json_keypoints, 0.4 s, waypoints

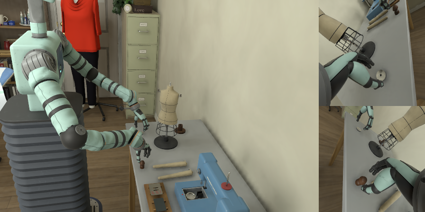R 434 -231 61, 0 0 -100, 71 70 0, 42, tips 13 13 104, 18 67 105, 3 68 105. L 475 89 44, 0 0 -100, -70 71 0, 49, tips 13 -8 105, 18 -70 106, 3 -70 106. Base. Camera 236 -1281 860, 22 87 -43, 97 -22 6
{"right": {"points": [433.2, -231.2, 180.9, 411.8, -252.7, 60.8, 455.5, -209.2, 61.0], "thumb": [12.8, 12.8, 104.4], "index": [17.7, 66.6, 105.2], "middle": [3.2, 67.6, 105.0]}, "left": {"points": [475.4, 88.8, 164.0, 450.8, 113.3, 44.1, 499.1, 64.3, 43.9], "thumb": [12.5, -8.4, 105.0], "index": [17.8, -69.6, 105.6], "middle": [3.2, -70.0, 105.5]}, "base": [0.0, 0.0, 0.000]}

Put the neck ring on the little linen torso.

{"right": {"points": [434.0, -229.6, 143.8, 414.6, -249.2, 23.6, 454.6, -209.6, 23.9], "thumb": [12.9, 14.5, 104.4], "index": [17.7, 64.2, 105.1], "middle": [3.2, 65.5, 104.9]}, "left": {"points": [476.7, 88.8, 130.8, 452.1, 113.6, 10.8, 500.8, 64.2, 10.7], "thumb": [12.6, -8.0, 105.2], "index": [17.7, -70.2, 105.6], "middle": [3.3, -70.6, 105.5]}}
